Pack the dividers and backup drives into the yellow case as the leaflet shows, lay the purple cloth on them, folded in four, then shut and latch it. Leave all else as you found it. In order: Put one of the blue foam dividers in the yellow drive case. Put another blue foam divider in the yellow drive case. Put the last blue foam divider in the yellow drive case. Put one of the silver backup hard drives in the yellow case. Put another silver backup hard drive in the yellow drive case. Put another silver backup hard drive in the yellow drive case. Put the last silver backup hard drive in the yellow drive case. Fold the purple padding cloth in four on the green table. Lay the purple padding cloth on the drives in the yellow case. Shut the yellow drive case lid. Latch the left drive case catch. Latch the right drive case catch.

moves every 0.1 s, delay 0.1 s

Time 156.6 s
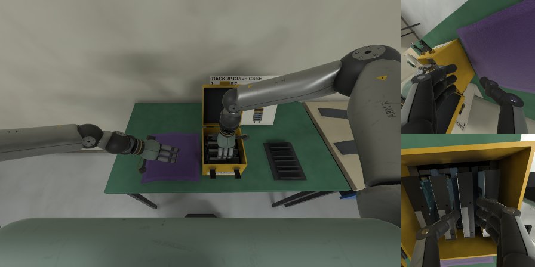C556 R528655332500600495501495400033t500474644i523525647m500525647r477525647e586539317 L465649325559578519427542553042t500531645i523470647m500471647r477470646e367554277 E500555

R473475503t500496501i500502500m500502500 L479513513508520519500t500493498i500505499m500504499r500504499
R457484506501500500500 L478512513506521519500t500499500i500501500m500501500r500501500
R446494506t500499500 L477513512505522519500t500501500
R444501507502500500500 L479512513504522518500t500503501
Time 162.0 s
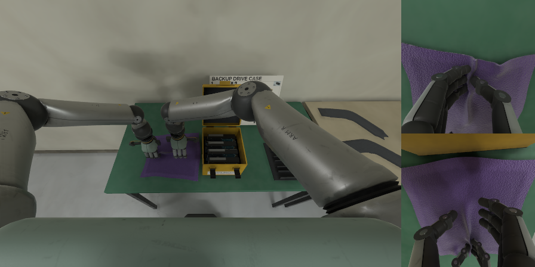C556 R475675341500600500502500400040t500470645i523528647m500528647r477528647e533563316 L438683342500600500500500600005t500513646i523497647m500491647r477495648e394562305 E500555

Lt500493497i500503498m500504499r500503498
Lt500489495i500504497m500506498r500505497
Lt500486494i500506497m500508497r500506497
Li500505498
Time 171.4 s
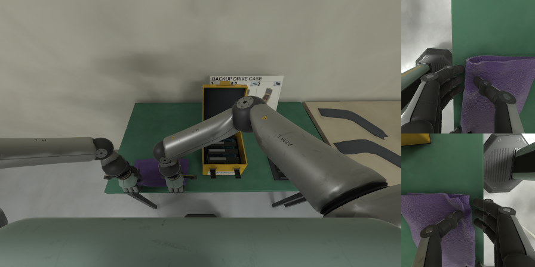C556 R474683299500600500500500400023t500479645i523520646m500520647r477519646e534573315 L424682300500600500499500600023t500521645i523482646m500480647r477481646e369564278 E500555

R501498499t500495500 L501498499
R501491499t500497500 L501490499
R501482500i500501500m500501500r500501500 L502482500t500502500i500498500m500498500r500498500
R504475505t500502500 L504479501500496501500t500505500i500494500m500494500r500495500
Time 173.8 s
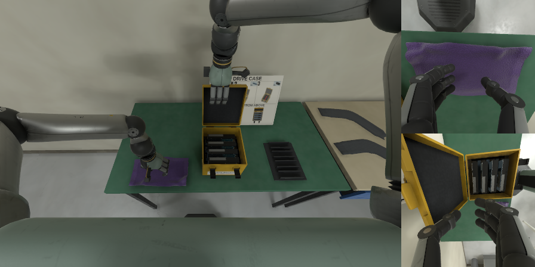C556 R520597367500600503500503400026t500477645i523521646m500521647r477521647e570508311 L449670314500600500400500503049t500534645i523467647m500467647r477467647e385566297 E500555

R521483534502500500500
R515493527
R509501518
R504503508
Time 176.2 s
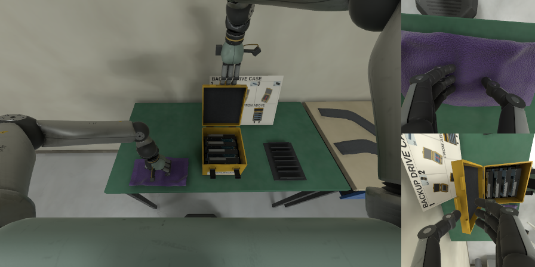C556 R528592382500600506500506400026t500477645i523521646m500521647r477521647e564510313 L449683318501600500400501500049t500535645i523468646m500469646r477469646e387574298 E500555

L499504499499499501500t500495500i500504501m500504501r500504501
R500500500 L499503499
L499503499t500495500i500504500m500504500r500504500
L499502498t500495500i500505500m500505500r500505500
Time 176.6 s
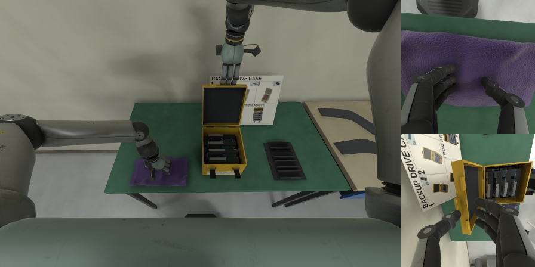C556 R528593382500600505500505400026t500477645i523521646m500521647r477521647e564510312 L449682318501600500400501499044t500533645i523471646m500471646r477471646e388573298 E500555

Lt500495500
L499502498t500495500i500504500m500504500r500504500
Lt500495500i500504500m500504500r500504500
L499501498t500495500i500504500m500504500r500504500
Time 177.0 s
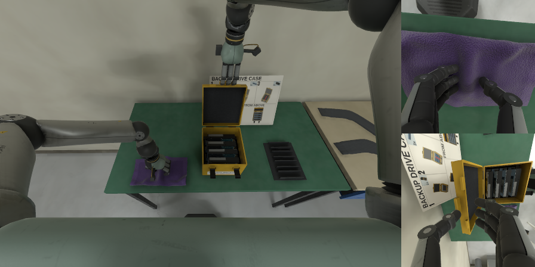C556 R528592382500600505500505400026t500477645i523521646m500521647r477521647e564509312 L449682318500600500400500499036t500529645i523475646m500475646r477475646e388573298 E500555

Lt500495500i500504500m500504500r500504500
L499502498t500495500i500504500m500504500r500504500
Lt500495500i500504501m500504501r500504501
Lt500495500i500504501m500504501r500504501
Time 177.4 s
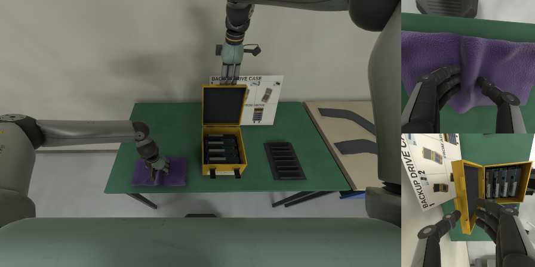C556 R528592382500600505500505400026t500477645i523521646m500521647r477521647e564509312 L449682318500600500400500499027t500524645i523479646m500479646r477479646e388573298 E500555

Lt500495500i500504500m500504500r500504500
Lt500495500i500505500m500506500r500505500
Lt500495500i500505500r500505500
Lt500495500i500505500m500505500r500505500
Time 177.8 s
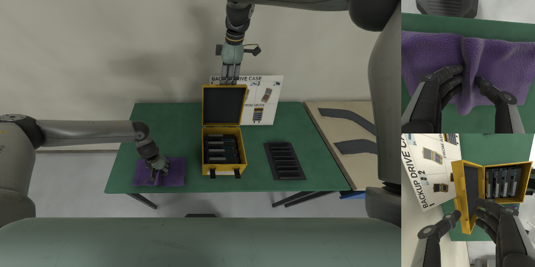C556 R528592382500600505500505400026t500477645i523521646m500521647r477521647e564509312 L449682318500600500400500499019t500520645i523483647m500483647r477483646e388573298 E500555

Lt500495500i500505500m500506500r500505500
Lt500494500i500505500m500506500r500505500
Lt500499500i500505500m500506500r500505500
L499501498i500506500m500507499r500505500
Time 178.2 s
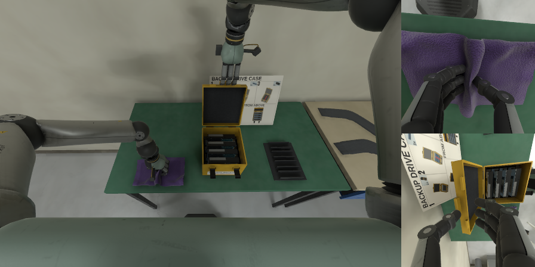C556 R528592382500600505500505400026t500477645i523521646m500521647r477521647e564509312 L449682318500600500400500499013t500517646i523487647m500487648r477488647e388573298 E500555

L499502498i500506500m500502499r500506500
Li500507499r500506499
Li500507499r500506499
L499502498i500507499r500507499
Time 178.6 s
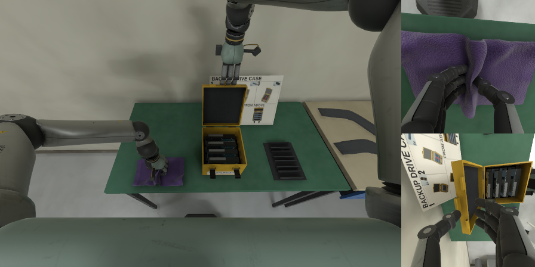C556 R528592382500600505500505400026t500477645i523521646m500521647r477521647e564509312 L449682318500600500400500499013t500518646i523491647m500488647r477492647e388573298 E500555

Li500507499
Li500502499r500507499
Lt500495498i500504498m500502499r500503498
Lt500490496i500506497m500505498r500505497
Lt500485494i500509496m500507497r500507496
L499501498t500485494
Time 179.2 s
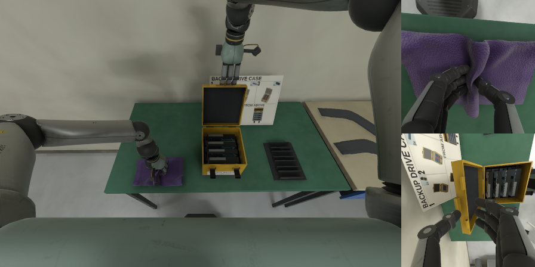C556 R528592382500600505500505400026t500477645i523521646m500521647r477521647e564509312 L449682318500600500400500499011t500518645i523494647m500489646r477494647e388573298 E500555

Lr500507497
hold
hold
L500490499
L500481499
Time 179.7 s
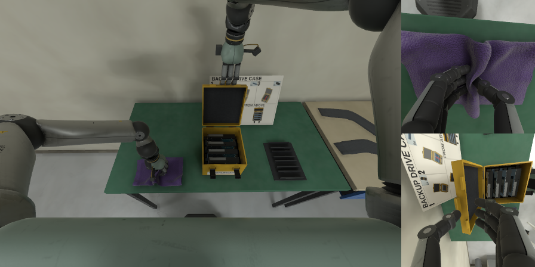C556 R528592382500600505500505400026t500477645i523521646m500521647r477521647e564509312 L448680318500600500400500499009t500516644i523496646m500489646r477496646e387572298 E500555

L501472499m500507498
L501465498
L501456499e494475502
L501451499e498463506
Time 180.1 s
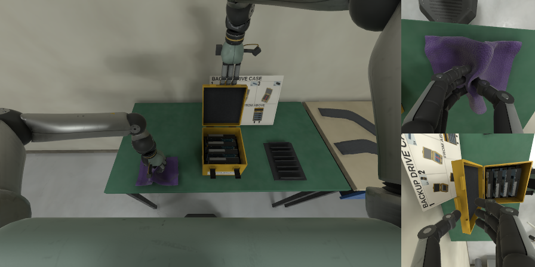C556 R528592382500600505500505400026t500477645i523521646m500521647r477521647e565509312 L449666317500600500400500499009t500515644i523497646m500489647r477497646e385565297 E500555

L503450500e502452509
Re496503502 L506450502e506449509
L512453505e513453510
L520457509e521459513
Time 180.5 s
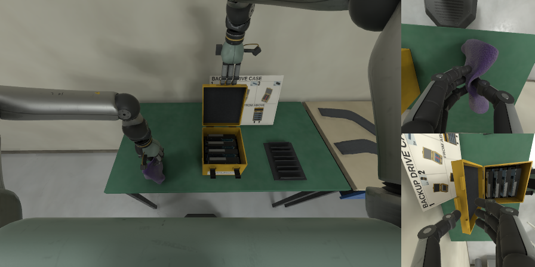C556 R528592382500600505500505400026t500477645i523521646m500521647r477521647e564509312 L451645319500600500400500499009t500515644i523497646m500489647r477497646e387544301 E500555

L528466513500501500500e529465516
L533473516e534470517
L536477518e535478517
L537480518e537488517
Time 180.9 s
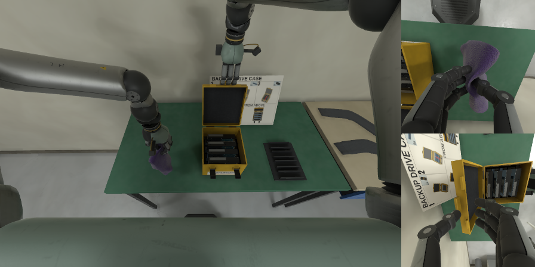C556 R528592382500600505500505400026t500477645i523521646m500521647r477521647e564509312 L464632326500600500400500500009t500515644i523497646m500489647r477497646e400530308 E500555

L537482518500501500500e536489515
L538482517e541481512
L539483516e542481510
L539486513e539490509
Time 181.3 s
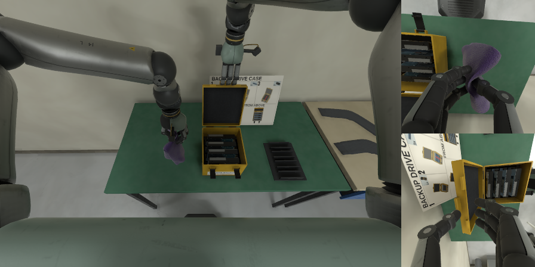C556 R528593382500600505500505400026t500477645i523521646m500521647r477521647e564509312 L481625334500600500400500501009t500515644i523497646m500489647r477497646e417523313 E500555

L538490509e536497508
L536494505
L536497502
L535500499
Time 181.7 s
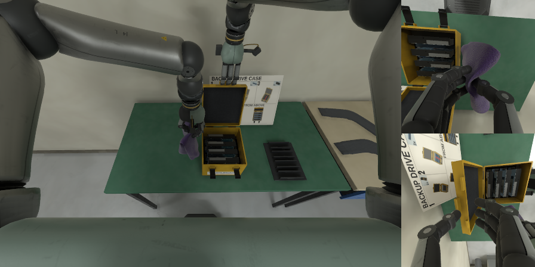C556 R528592382500600505500505400026t500477645i523521646m500521647r477521647e564509312 L497622337500600500400500501009t500515644i523497646m500489647r477497646e432522316 E500555

L535503498
L535505498
L533511498501500499500
L530518498e530513502
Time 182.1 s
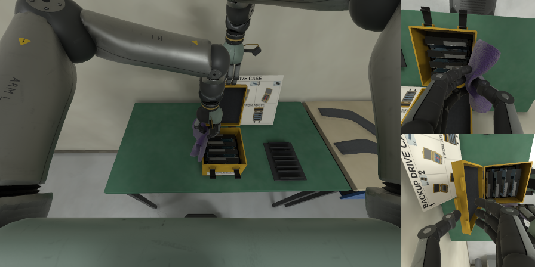C556 R528592382500600505500505400026t500477645i523521646m500521647r477521647e564509312 L512625337500600500400500501009t500515644i523497646m500489647r477497646e445526318 E500555

L526522499
L525524499500500498500
L525524499
L525525498501501498500
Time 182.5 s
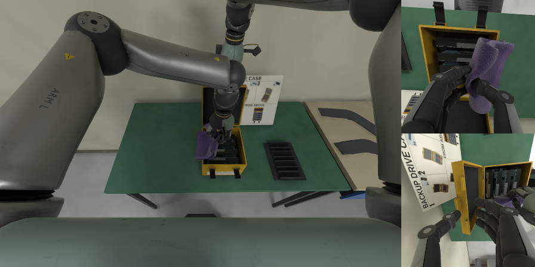C556 R528592382500600505500505400026t500477645i523521646m500521647r477521647e564509312 L524635337502600500400502501009t500515644i523497646m500489647r477497646e457534318 E500555

L525525498501501498500
L526523498501500498500
L526523498500500498500
L524522499500500497500
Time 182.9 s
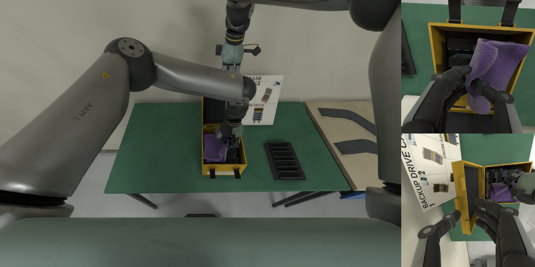C556 R528592382500600505500505400026t500477645i523521646m500521647r477521647e564509312 L535646337504600500400504502009t500515644i523497646m500488647r477497646e468543317 E500555

L521519498
L515512499
L508506499t500493497i500500499m500504498r500500499
Lt500500499i500490500m500497499r500491500
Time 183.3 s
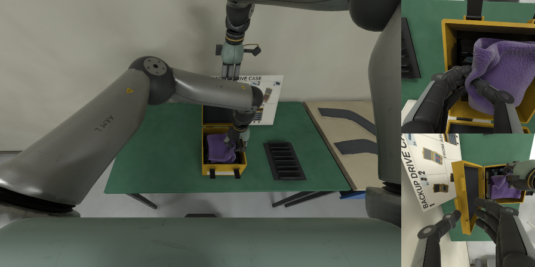C556 R528592382500600505500505400026t500477645i523521646m500521647r477521647e564509312 L543653337506600500400506501010t500515644i523496646m500487647r477495646e475548314 E500555

L500500498500500499500t500506501i500485501m500493500r500485501
Lt500507502i500485501m500494500r500486501
Lt500507501i500488500m500495499r500488500
Lt500506501i500495500r500496500
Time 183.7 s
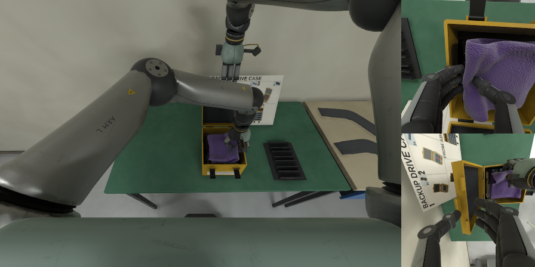C556 R528592382500600505500505400026t500477645i523521646m500521647r477521647e564509312 L543653336506600500400506501021t500519645i523481647m500481647r477481647e475548314 E500555

L498499499t500505501i500499500m500499500
L498498499t500504501i500501500r500501500
L497490499t500499500
L494482499t500493498i500503499m500503499r500503499
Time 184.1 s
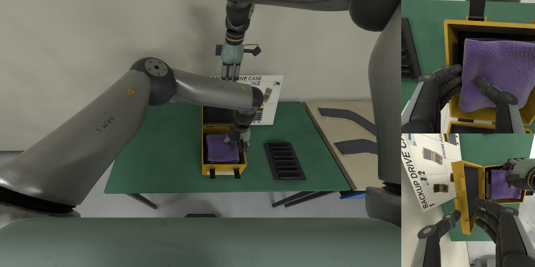C556 R528592382500600505500505400026t500477645i523521646m500521647r477521647e564509312 L543651336506600500400506501025t500522645i523480647m500480647r477480647e474547315 E500555

L491475499t500489497i500504499m500504499r500504499
L487470500t500501500i500501500m500501500r500500501
L478470500500500502500i500499501r500499501
L469471501500500503500t500505502
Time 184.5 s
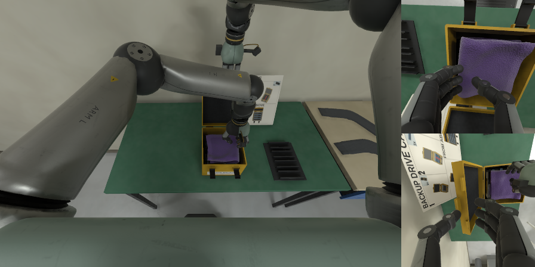C556 R528592382500600505500505400026t500477645i523521646m500521647r477521647e564509312 L537639337505600500400505501019t500518644i523482646m500482646r477481647e467539317 E500555

L465474501500500503500t500503501m500499500
L466475502500500504500
L473481501
L482487500500500502500e490487499
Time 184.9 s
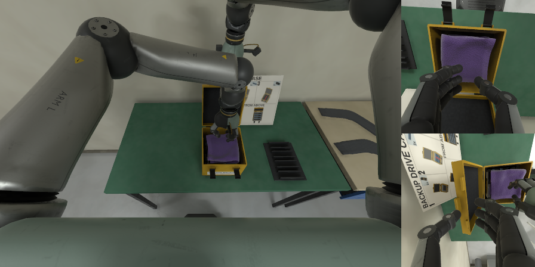C556 R528592382500600505500505400026t500477645i523521646m500521647r477521647e564509312 L523629338501600500400501501022t500521645i523481647m500481646r477481647e456532318 E500555

L490493499e497493499
hold
hold
hold
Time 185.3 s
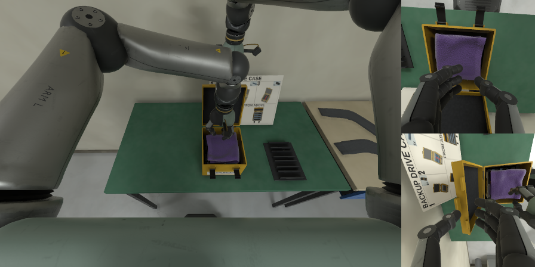C556 R528592382500600505500505400026t500477645i523521646m500521647r477521647e564509312 L521628338500600500400500501022t500521645i523481647m500481646r477481647e454530318 E500555

hold
hold
L499500498
L498500498
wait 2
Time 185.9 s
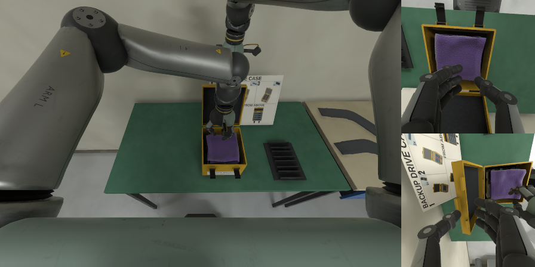C556 R528592382500600505500505400026t500477645i523521646m500521647r477521647e564509312 L520628338500600500400500501022t500521645i523481647m500481646r477481647e454530318 E500555

hold
R499503505 L490499499501502499500t500497500i500504500m500503500r500504500
R498506512 L479499498501505498500t500495500i500505500m500504500r500505500
R496509517 L464499499502509497500m500504500
